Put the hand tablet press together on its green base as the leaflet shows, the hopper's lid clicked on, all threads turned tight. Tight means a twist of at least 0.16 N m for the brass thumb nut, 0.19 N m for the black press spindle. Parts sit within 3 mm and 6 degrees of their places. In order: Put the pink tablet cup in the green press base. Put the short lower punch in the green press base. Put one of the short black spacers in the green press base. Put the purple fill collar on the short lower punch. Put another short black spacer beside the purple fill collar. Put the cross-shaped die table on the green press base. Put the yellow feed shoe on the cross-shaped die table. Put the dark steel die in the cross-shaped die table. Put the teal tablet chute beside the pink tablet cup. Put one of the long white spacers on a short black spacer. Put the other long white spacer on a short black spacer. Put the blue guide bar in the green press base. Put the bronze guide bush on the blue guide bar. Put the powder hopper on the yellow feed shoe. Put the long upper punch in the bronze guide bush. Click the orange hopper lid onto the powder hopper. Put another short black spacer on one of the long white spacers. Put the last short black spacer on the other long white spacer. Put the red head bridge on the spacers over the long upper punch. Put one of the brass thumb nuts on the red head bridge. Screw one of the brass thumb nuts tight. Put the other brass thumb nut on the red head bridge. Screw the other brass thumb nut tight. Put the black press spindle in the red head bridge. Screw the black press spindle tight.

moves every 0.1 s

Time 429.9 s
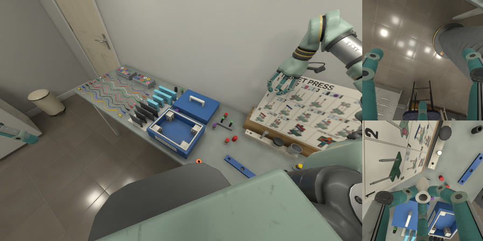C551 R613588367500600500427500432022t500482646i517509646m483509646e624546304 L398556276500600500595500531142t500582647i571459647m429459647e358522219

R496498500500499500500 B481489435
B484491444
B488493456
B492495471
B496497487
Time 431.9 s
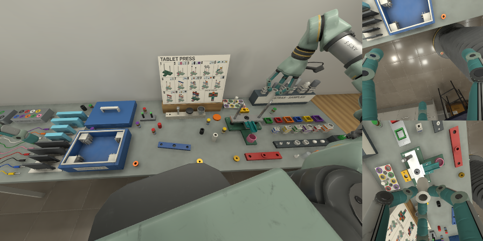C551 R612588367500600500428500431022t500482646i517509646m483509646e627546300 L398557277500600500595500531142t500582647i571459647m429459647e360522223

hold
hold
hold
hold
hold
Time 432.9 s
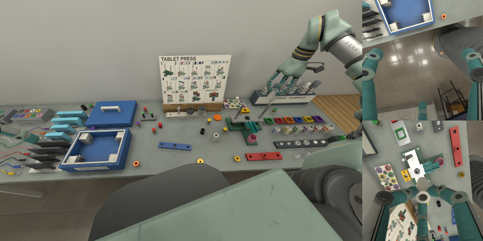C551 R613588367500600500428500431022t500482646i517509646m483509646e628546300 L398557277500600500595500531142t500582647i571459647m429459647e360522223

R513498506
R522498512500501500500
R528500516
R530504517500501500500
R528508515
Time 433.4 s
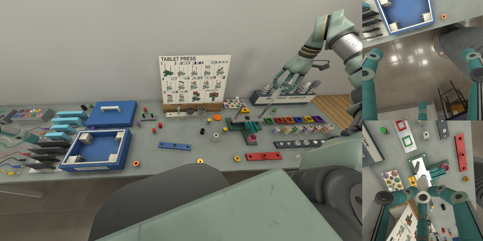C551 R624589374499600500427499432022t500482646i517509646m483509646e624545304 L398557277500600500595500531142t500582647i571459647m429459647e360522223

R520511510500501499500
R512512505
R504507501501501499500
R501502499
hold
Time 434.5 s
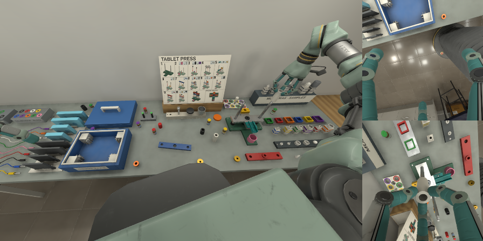C551 R629597376498600499426498433022t500482646i517509646m483509646e622547307 L398557276500600500595500531142t500582647i571459647m429459647e360522223

R500517499
R499519498
R499525498
R499533498
R500543498
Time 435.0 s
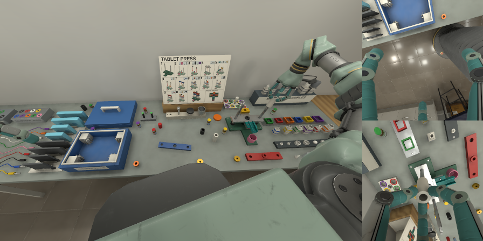C551 R629609377498600499426498433022t500482646i517509646m484510646e623552307 L398557276500600500595500531142t500582647i571459647m429459647e360522223

R499549499
R499549499
R499543499
R500532498
R499522498
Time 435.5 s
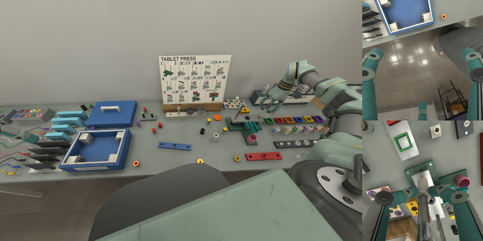C551 R629630376498600499426498433022t500482646i517509646m484510646e621560308 L398557276500600500595500531142t500582647i571459647m429459647e360522222

R499510498
hold
hold
hold
Rt500504498i495497498m506497497
Rt500499500i499500500m501500500
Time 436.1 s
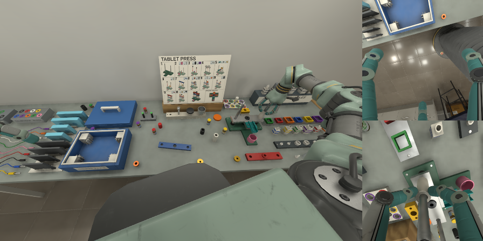C551 R629633376498600499426498433022t500482646i517509646m484510646e621561308 L398557276500600500595500531142t500582647i571459647m429459647e360522222

Rt500498500i501501500m499501500
R500497499t500497500i502501500m498501500
R500489499t500497500i503502500m497502500
R499479498t500494500i505503500m495503500
R499465498
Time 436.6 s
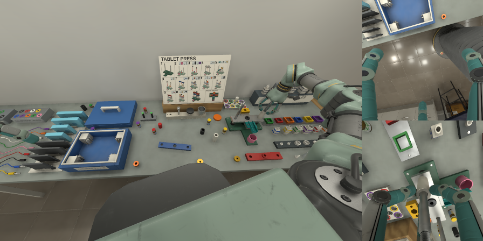C551 R629630377498600499426498433031t500477647i521512647m480512647e621560308 L398557276500600500595500531142t500582647i571459647m429459647e360522222

R499455498i502502500
R499445499t500498500i501501500m498501500
R498442498i501501500
R494449496
R487461493t500499500m499500500
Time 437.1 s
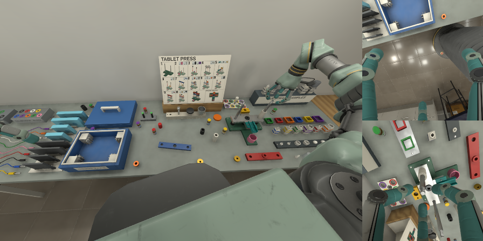C551 R628607376498600499426498433039t500473647i524514647m477514647e623551306 L398557276500600500595500531142t500582647i571459647m429459647e360522223

R475475488
R464487484i501501500
R452500478
R442511475t500499500m499501500
R438519473500500500500
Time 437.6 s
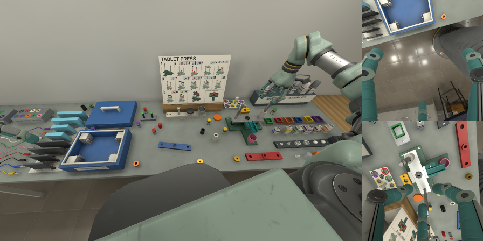C551 R611603369499600500426499433041t500472647i525514647m476514647e627551301 L398557277500600500595500531142t500582647i571459647m429459647e360522223

R437525473
R439529473500500500500
R440531473
R441533474e491510513
R442534474500499500500
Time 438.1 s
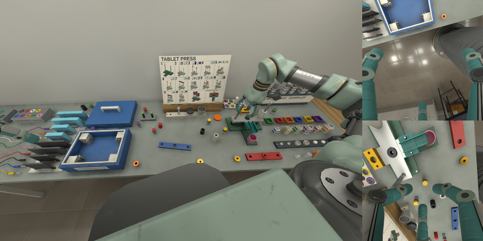C551 R582617357500600500426500433042t500471647i525515647m475515647e626555302 L398557277500600500595500531142t500582647i571459647m429459647e360522223

R444537475
R446538476
R452536479
R460532482
R472526487
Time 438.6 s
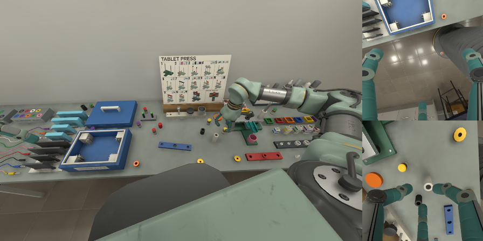C551 R558634347500600500427500432042t500471647i525515647m475515647e618564311 L398557277500600500595500531142t500582647i571459647m429459647e361522223

R483520491
R492511495
hold
hold
hold
hold
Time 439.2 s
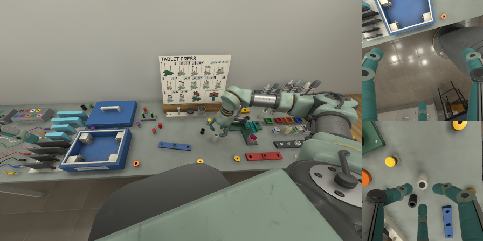C551 R554640345500600500427499432042t500471647i525515647m475515647e615567313 L398557276500600500595500531142t500582647i571459647m429459647e361522223

hold
R501499499
hold
hold
R501499499
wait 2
R500506499
R499514500
R498523500
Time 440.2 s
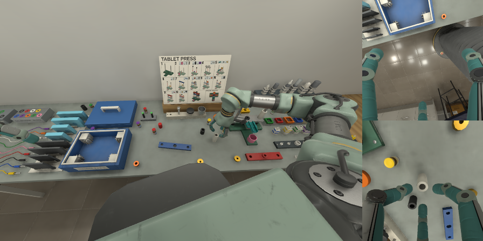C551 R554642345500600499427499432042t500471647i525515647m475515647e615569313 L398557276500600500595500531142t500582647i571459647m429459647e361522223

R498526500501500500500t500504500i496497500m504497500
R499524499t500505500i495497500m505497500
R500518499t500505500i495497500m505497500
R500509499t500505500i495497500m505497500
Rt500505500i495497500m505497500
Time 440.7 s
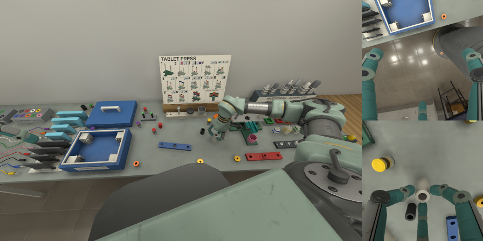C551 R553652345500600500427500432030t500477647i519511647m480511647e613574313 L398557276500600500595500531142t500582647i571459647m429459647e361522222

Rt500505500i495497500m505497500
Rt500505500i495497500m505497500
Rt500502499i496498498m504498498
Rt500505497i492496495m508496495
Rt500508496i488493493m512493493
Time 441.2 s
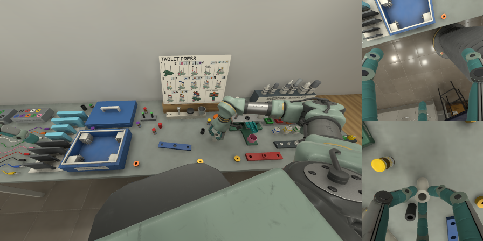C551 R553652345500600500427500432023t500480646i516509647m483510647e613574313 L398557276500600500595500531142t500582647i571459647m429459647e361522223

R500498499t500509496
R500490499
R500479499
R502464500
R504453502
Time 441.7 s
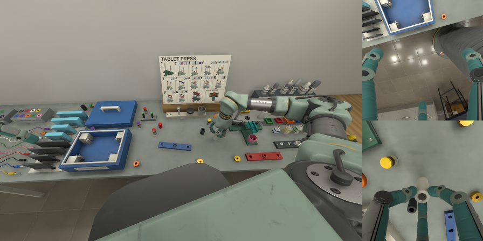C551 R554644345500600500427500432022t500480646i516509646m484509646e614571313 L398557276500600500595500531142t500582647i571459647m429459647e361522222

R509441506e507471500
R514435511e508467499
R521433516
R527436521
R533439526
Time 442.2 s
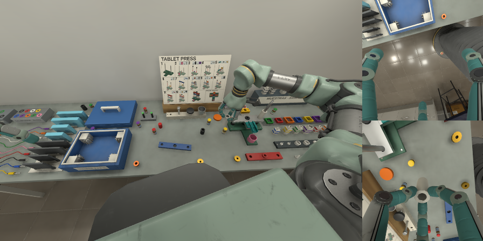C551 R562614353500600500427500432022t500480646i516509646m484509646e619557311 L398557276500600500595500531142t500582647i571459647m429459647e361522223

R538444529
R542450533
R544455535
R543465534
R539475530
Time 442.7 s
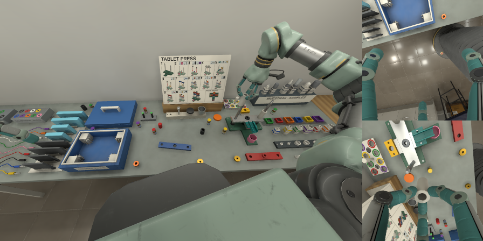C551 R582594369499600500427499432022t500480646i516509646m484509646e620547310 L398557276500600500595500531142t500582647i571459647m429459647e360522223

R530489523
R520498515
R510502507
hold
hold
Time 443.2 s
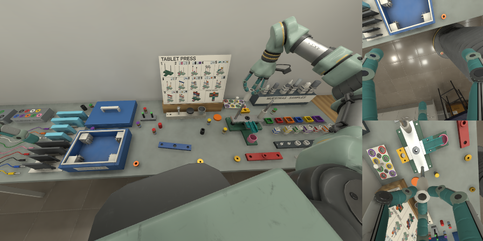C551 R589593374500600500427500432022t500480646i516509646m484509646e619546311 L398557276500600500595500531142t500582647i571459647m429459647e360522222

hold
hold
R500498499
R500502499
R499508499500500499500
R498514499
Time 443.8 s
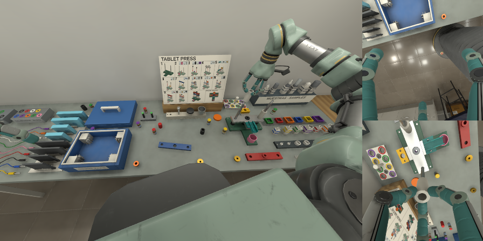C551 R589595374501600500427500432022t500480646i516509646m484509646e619547311 L398557276500600500595500531142t500582647i571459647m429459647e360522222

R498517499i490493495
R499518498
R500518498
R500522498
R500530499
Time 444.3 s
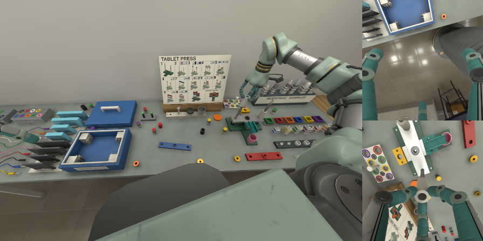C551 R589605374501600500427501432022t500480646i516509646m484509646e619550311 L398557276500600500595500531142t500582647i571459647m429459647e360522222

R500540499
R500549499
R500550499
R500545498
R500536498
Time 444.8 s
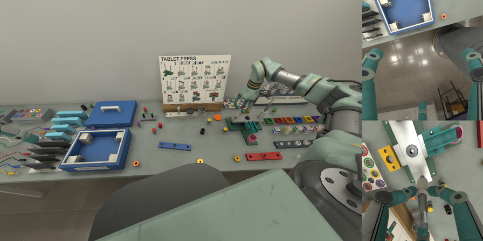C551 R589627374501600500427500432022t500480646i516509647m484509646e619558311 L398557276500600500595500531142t500582647i571459647m429459647e360522222

R500526498
R500515499
R500506499m510493495
hold
hold
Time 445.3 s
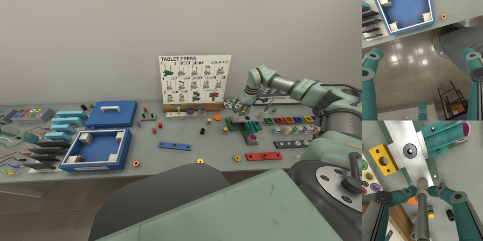C551 R589633374501600500427501432022t500480646i516509646m484509646e618562311 L398557276500600500595500531142t500582647i571459647m429459647e361522222

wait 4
R500498498
hold
hold
hold
Rt500505498i495497498m505497498
R500498499500501500500t500499500i499500500m501500500
Rt500498500i501501500m499501500
R500497499500500500500t500497500i503501500m498501500
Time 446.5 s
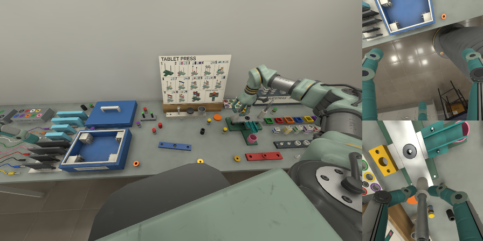C551 R589633374501600500426500433026t500478647i517510647m482510647e618561311 L398557276500600500595500531142t500582647i571459647m429459647e360522222

R500489499t500497500i503501500m497502500
R500477499t500501500i500500499m500500499
R499461499t500495500i506503500m495503500
R499448498t500497500i504503500m496502500
R499439498500499500500t500494500i506504500m494503500
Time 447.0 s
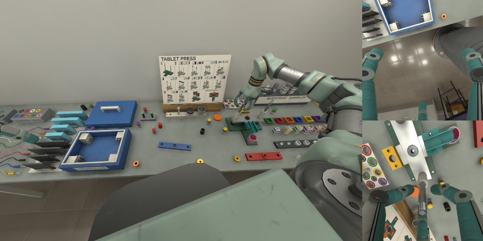C551 R589618374501600500427501432036t500474647i522513647m477513647e619557311 L398557276500600500595500531142t500582647i571459647m429459647e360522222

R497437497500498500500t500497500i503502500m497502500
R489445494500497500500t500496500i504502500m496502500
R478458489500495500500t500496500i503502500m497502500
R463475483500493500500i503502500m497502500
R450489477500492500500t500497500i503502500m497502500e490494510
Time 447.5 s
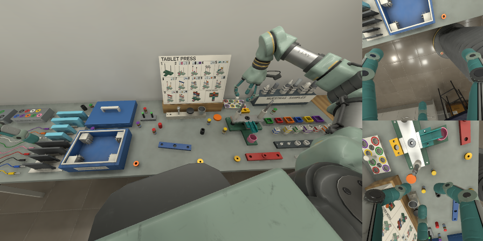C551 R579598370501600501432501427047t500468647i527516647m473515647e619549312 L398557276500600500595500531142t500582647i571459647m429459647e360522223

R440503473500490500500t500497500i503502500m497502500
R435513470499488500500t500496500i503502500m497502500
R433523469499487500500i503501500
R434528469499486500500t500497500i503502500m497502500
R435532470500486501500
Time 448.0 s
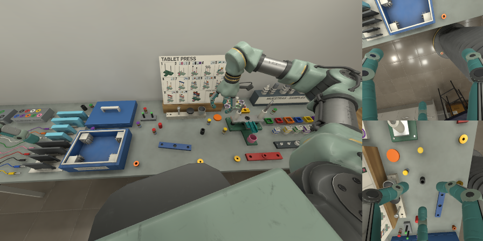C551 R549607357501600500448501415057t500463647i532518647m468518647e610552320 L398557276500600500595500531142t500582647i571459647m429459647e361522223

R437535471500485501500t500497500i503502500m497502500
R438537471500485501500
R439539471500485501500t500497500i503502500m497502500
R440540472500486501500i502501500
R442542473500487501500
